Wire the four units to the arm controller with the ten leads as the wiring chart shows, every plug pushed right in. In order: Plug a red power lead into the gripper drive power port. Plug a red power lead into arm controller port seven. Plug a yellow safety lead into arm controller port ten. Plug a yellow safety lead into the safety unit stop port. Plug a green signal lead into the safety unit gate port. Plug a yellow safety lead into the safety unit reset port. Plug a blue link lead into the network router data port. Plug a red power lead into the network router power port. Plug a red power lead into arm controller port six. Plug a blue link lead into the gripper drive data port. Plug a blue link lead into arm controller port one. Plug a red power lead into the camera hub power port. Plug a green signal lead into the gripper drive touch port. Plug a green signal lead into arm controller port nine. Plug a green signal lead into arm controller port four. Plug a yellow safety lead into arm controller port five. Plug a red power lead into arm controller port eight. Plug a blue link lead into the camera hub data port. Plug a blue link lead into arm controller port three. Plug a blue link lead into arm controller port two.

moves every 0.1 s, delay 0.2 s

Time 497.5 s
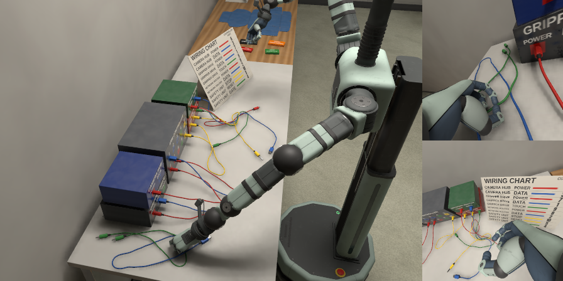C541 R549683627492553415445568548015t514520591i514559591m505536562r492534556e623613619 L473771425481593532585500553000t516470590i519457592m505463557r491466551e558682434

L502487501t499497499i499503498
L501488500r500499500
L501491500m500500501
Lr500500501
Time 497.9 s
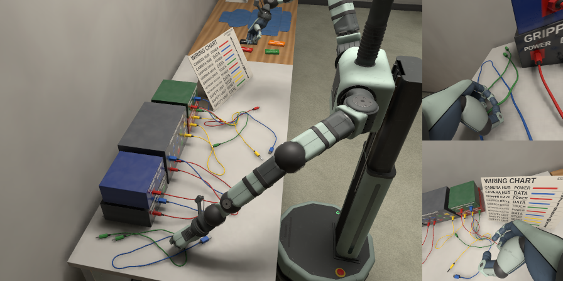C541 R549683627492553415445568548015t514520591i514559591m505536562r492534556e623613619 L473767425480593532585500553000t515470591i517457592m505463555r491465549e558678433

L501498500
hold
hold
hold
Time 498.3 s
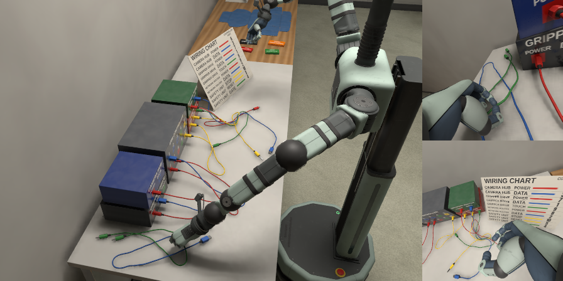C541 R549683627492553415445568548015t514520591i514559591m505536562r492534556e623613619 L473765425480593532585500553000t515469591i516457592m505463556r491465550e559677432

L500494500
L499487500500498500500
L498479499500496500500
L497472499500495500500
